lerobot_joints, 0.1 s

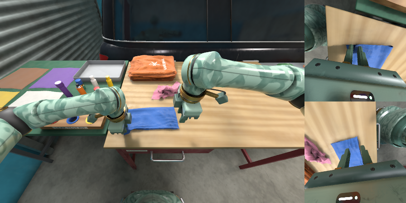R joints 99 36 -81 125 128 -120 40, 421 -116 911, 6 0 -100, -100 0 -6, 32. L joints 78 37 -77 126 110 -123 37, 413 127 819, 7 0 -100, 100 0 7, 14. Torso joints 221. Base. Head 0 49. Camera 197 0 1251, 66 0 -75, 0 -100 0
{"right_j1.pos": 99.1, "right_j2.pos": 35.7, "right_j3.pos": -81.0, "right_j4.pos": 124.9, "right_j5.pos": 128.2, "right_j6.pos": -120.5, "right_j7.pos": 39.9, "right_grip.pos": 29, "left_j1.pos": 77.8, "left_j2.pos": 37.4, "left_j3.pos": -76.8, "left_j4.pos": 126.2, "left_j5.pos": 110.4, "left_j6.pos": -123.1, "left_j7.pos": 37.0, "left_grip.pos": 13, "t1.pos": 220.8, "forward.pos": 0.0, "left.pos": 0.0, "turn_left.pos": 0.0, "pan.pos": 0.0, "tilt.pos": 48.7}

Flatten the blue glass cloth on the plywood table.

{"right_j1.pos": 99.1, "right_j2.pos": 35.7, "right_j3.pos": -81.0, "right_j4.pos": 124.9, "right_j5.pos": 128.2, "right_j6.pos": -120.5, "right_j7.pos": 39.8, "right_grip.pos": 29, "left_j1.pos": 77.9, "left_j2.pos": 37.3, "left_j3.pos": -76.7, "left_j4.pos": 126.1, "left_j5.pos": 110.4, "left_j6.pos": -123.1, "left_j7.pos": 36.9, "left_grip.pos": 11, "t1.pos": 220.8, "forward.pos": 0.1, "left.pos": 0.2, "turn_left.pos": 0.0, "pan.pos": 0.0, "tilt.pos": 48.6}
